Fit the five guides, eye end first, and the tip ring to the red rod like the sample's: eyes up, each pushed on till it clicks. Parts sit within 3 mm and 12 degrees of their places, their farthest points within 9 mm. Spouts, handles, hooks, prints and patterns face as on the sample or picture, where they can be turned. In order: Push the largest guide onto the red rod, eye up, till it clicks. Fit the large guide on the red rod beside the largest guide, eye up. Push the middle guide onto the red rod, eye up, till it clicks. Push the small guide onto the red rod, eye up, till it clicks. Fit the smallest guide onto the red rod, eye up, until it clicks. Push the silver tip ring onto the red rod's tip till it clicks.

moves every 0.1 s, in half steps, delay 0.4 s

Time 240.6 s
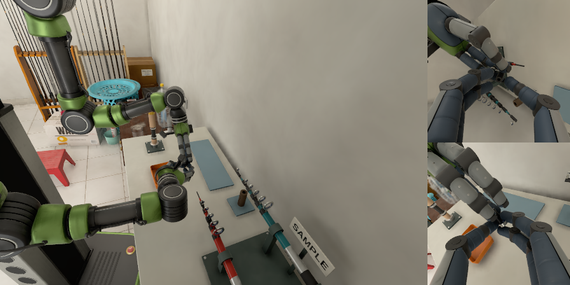C537 R485638390531544584588521457000t500491645i512511647m488504645e401606309 L486633396527556422503581559016t500517645i512484647m488484646e388607416

R498498499499500497500 L490474527
R497500501498498495500 L488470532
R497502501497496489500 L483472541500498500500
R499506502492492480500 L477478547
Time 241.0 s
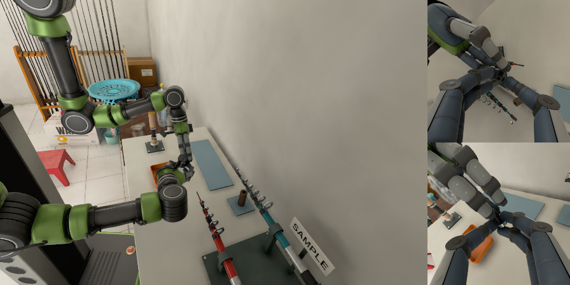C537 R485638390531544584588521457000t500491645i512510647m488504645e401606309 L486632397527556422503581559016t500517645i512484647m488484646e388607416

R501508503489488469500 L468492560503494499500
R503510504486486463500 L458504571503492499500
R503512504486484459500 L450514582503490499500
R502512501484482458500 L445520586503490499500
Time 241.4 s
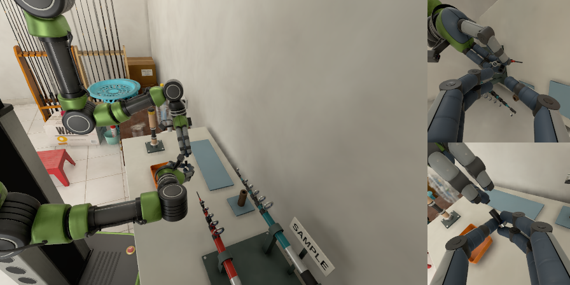C537 R485638390531544584589517458000t500491645i512510647m488504645e401606309 L484628403527556422503581559016t500517645i512484647m488484646e389607416

R502512501484480458500 L444524588503490499500
R502512501484478458500 L446524589504488500500
R503512504486476459500 L447524587504488500500
R503512504486474459500 L449522584504490500500
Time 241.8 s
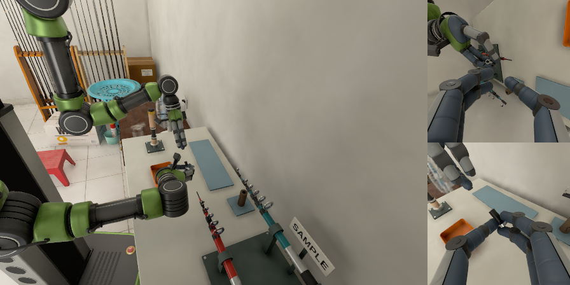C537 R485640391534544583593496464000t500491645i512510647m488504645e402606310 L478629414531557424500580560016t500517645i512484647m488484646e385607414

R504512502485474460500 L457520568502492501500
R504512502485472460500 L468514548502494501500
R504512502485472460500 L481508528
R504512502485470460500
